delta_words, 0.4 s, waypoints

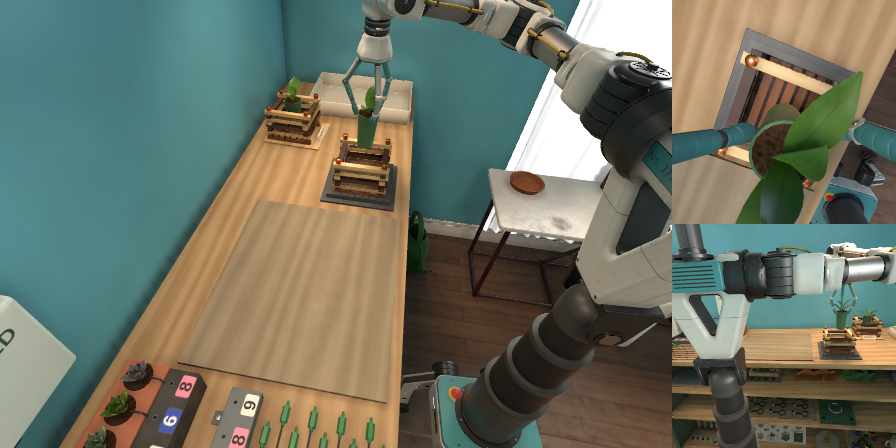R 102 482 904, 0 100 1, 95 0 -32, 55, tips 0 -33 199, 29 17 199, -30 17 200. Base. Camera 721, 2 71 70, 100 -3 0

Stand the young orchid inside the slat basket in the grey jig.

R down 74 near 12 ccw 12 close 15t500505499i494496498m507495498 B500500500
